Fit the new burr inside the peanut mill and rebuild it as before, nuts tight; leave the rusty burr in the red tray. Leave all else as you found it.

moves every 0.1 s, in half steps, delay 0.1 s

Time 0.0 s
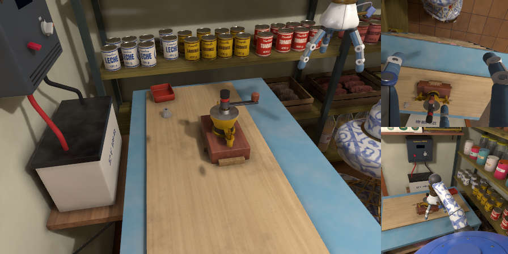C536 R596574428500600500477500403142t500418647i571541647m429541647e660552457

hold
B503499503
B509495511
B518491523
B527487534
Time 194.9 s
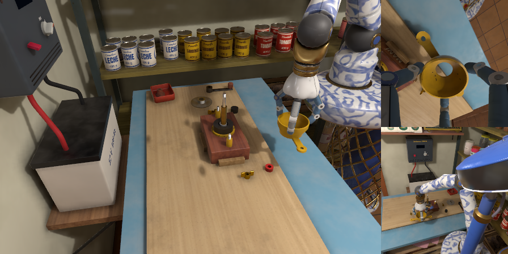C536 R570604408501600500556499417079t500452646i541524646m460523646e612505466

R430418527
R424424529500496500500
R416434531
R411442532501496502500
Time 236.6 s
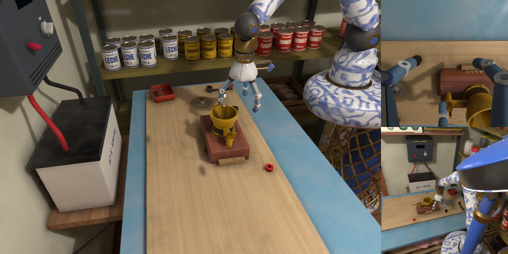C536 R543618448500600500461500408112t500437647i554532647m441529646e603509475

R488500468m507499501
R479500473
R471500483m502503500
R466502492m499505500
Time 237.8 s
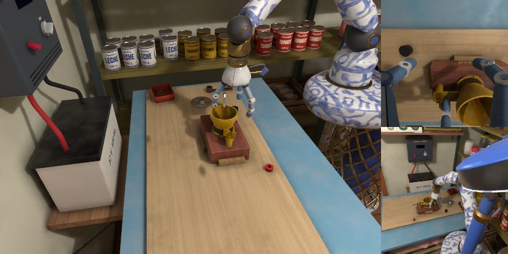C536 R536618443500600499462500407111t500437647i554532647m447535647e598513473

Rm495499499
Rm496498499
R497500503m496497499
R492500507m497497500
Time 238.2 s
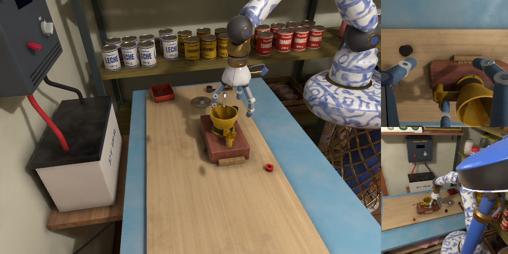C536 R536618443500600499462500407112t500437647i554532647m444535646e598513473

R492498509m497497500
R494498511m497497500
R494500511m497497500
R493500514m497496500
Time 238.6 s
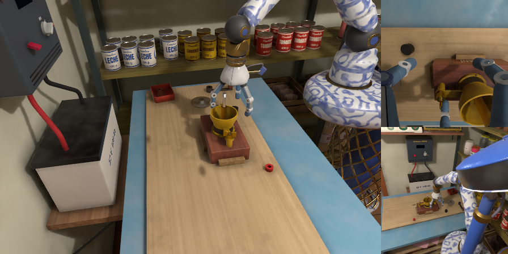C536 R535618445501600499462500407111t500437647i554532647m445534646e597513474

R495500515
R498500515m496495500
R500498516m496494500
R500498516
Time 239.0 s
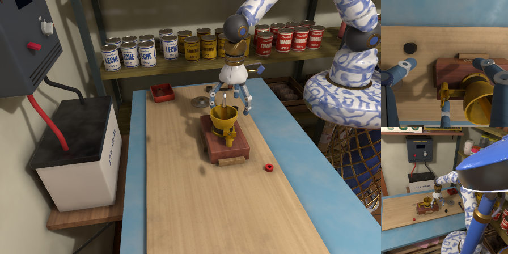C536 R534618446500600499463499407111t500437647i554532647m446534646e597513475

R503500516m496492500
R506500516m497491500
R509500516m498489500
R500500500500500500500
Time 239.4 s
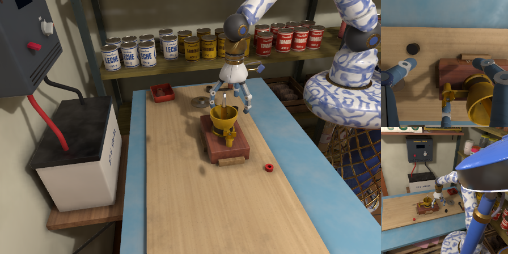C536 R535618448500600499463499407113t500437647i554532647m444538646e598513476

Rm501486501
Rm501485501
Rm501487501
Rm502486501
hold
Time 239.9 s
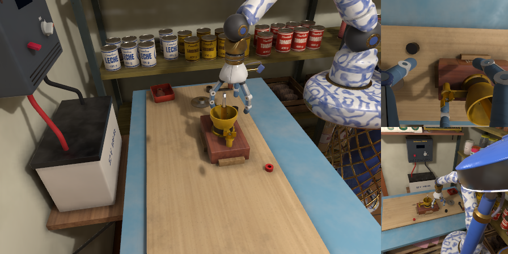C536 R534618448500600499465499406112t500437647i554532647m443533646e598513476

R502498506m503486500
R500494503
R500486500t500501500i498499500m501492501
R500468500t500507500i493496500m500498500
R501450504t500511500i490494500m501501500
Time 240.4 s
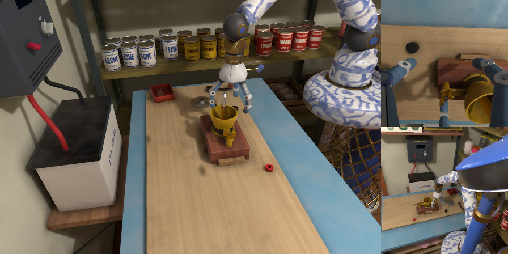C536 R534617447500600499465499406111t500437647i554531647m443532646e598513475

R495450515i490494500m501501500
R484460527t500506500i490494500
R467478553t500504500i490494500
R456492574t500503500i490494500
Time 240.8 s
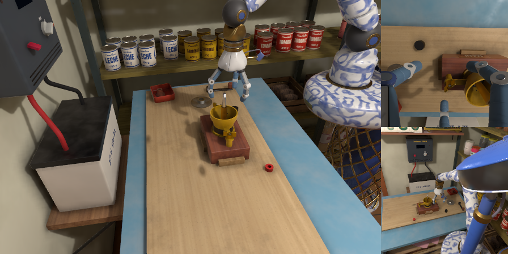C536 R532607452500600499464499407095t500448647i542524647m443533646e600511478

R447508589t500504500i490494500
R446520590t500505500i489494500
R446532590t500510500i495497500
R449540587t500511500i495497500
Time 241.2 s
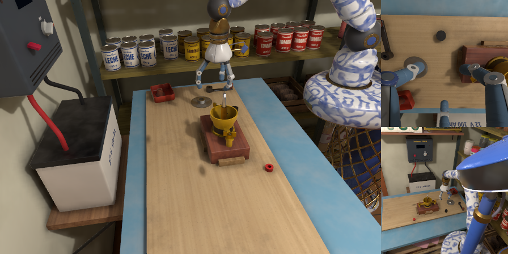C536 R521609470501600499463499407083t500453647i530518647m443533647e593517486

R454550581t500512500i497498500
R459558571t500502499i498499499m502499500
R468562555t500503499i493496498m509495501
R479558534t500504500i499500500m504498500
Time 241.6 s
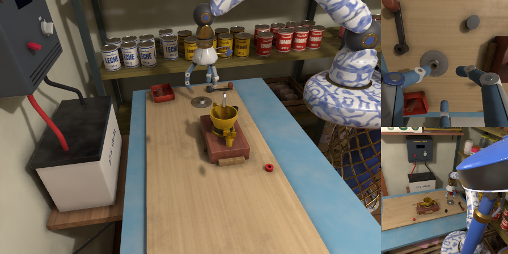C536 R511620486501600499463499407072t500464646i527515646m444532647e584527492

R489544518t500504501m507496500
R495528507t500504501m509495500
R500514500t500503500m510494500
Ri501500500m510494500
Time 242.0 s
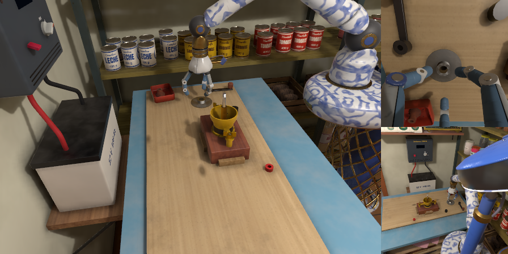C536 R509629490500600499463499407062t500468647i526515646m453527647e581530493

Rm510494500
Rm510494500
Rm511494500
Rm507496500
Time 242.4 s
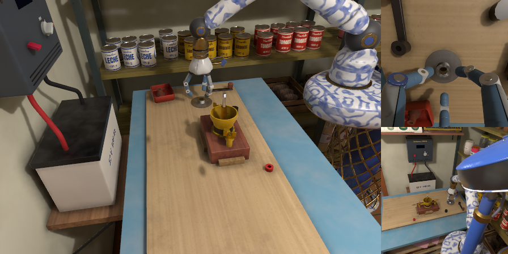C536 R509629490500600499463499407053t500470647i526515646m463521647e582530493

Rt500504499i495497499m503498499
R499498498t500499500i500500501m502499500
Rt500499500i501500500m504498500
Ri502501500
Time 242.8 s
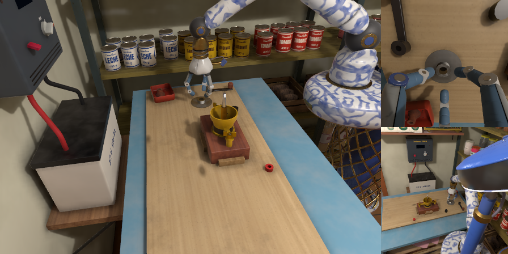C536 R509629489500600499463499407046t500471646i525514647m470517647e582530493

Ri501501500
hold
R501506502
R500516503
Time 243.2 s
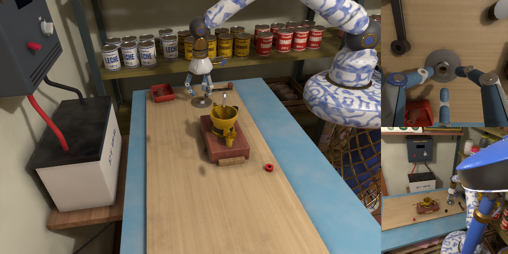C536 R509629489500600499463499407045t500469646i526515647m473515647e581530493

R500528503500502500500
R500536503
R501534502t500505500i496497500m505497500
R500524500
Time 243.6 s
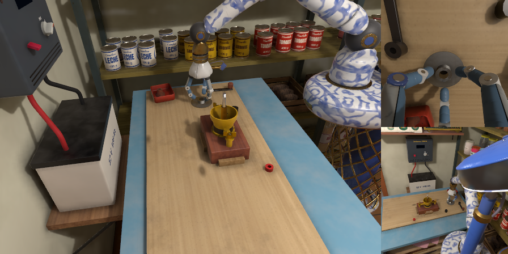C536 R509634490500600499462499407045t500469646i526515647m474515647e580533493

R500514500t500505500i495497500
Rt500505500i495497500m505497500
R500500500t500505500i495498500m505497500
Rt500505500i495498500
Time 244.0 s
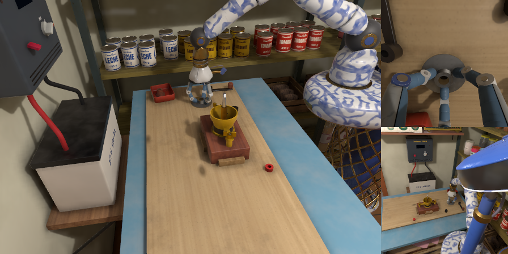C536 R509638490500600499462499407033t500476647i521512647m479512647e579534493

Rt500499500i495497500m500500499
Rt500503499i497498499m504498498
Rt500508497i492495496m510494496
Rt500513495i487492493m516490493
Rt500511495i489494494m513492494
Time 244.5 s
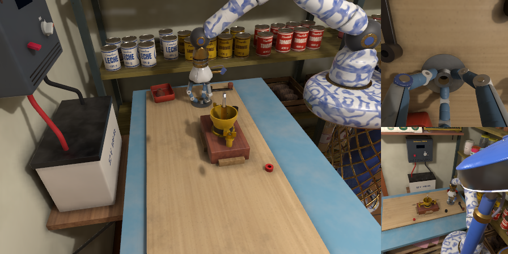C536 R509638490500600499462499407028t500477647i518510647m481512647e579534493

R500496500t500510496
R500490500
R500476500i490493495
R502458499
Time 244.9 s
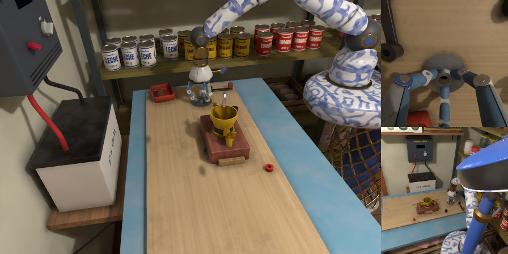C536 R509636490500600499462499407027t500478647i517510646m481512647e580533493

R502440493
R504424483t500511496i488493494m513491494
R506412471t500513495i487492493m514489493
R511408458t500514494i485491492m516489492
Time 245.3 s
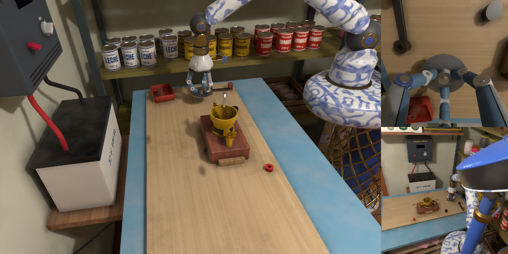C536 R510623487500600499463499407027t500477647i517510646m481511647e583528492

R515410444
R517414432
R518424423i486490492
R521430415
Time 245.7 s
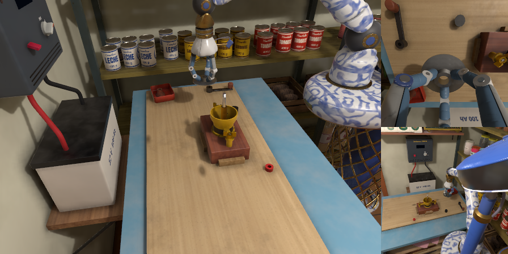C536 R513602473500600499463499407027t500478647i517510646m481511647e591519485

R523438411
R523444405
R523452402
R525460398
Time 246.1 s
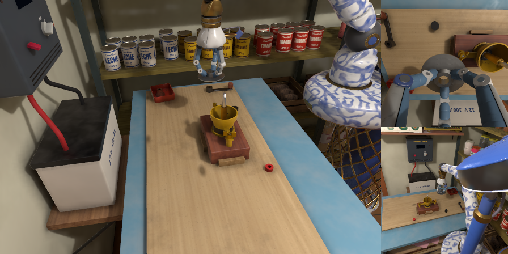C536 R518590453500600499463499407027t500478647i517510646m481511647e595515477

R527468397
R527476397m515488492
R525490407
R519506425
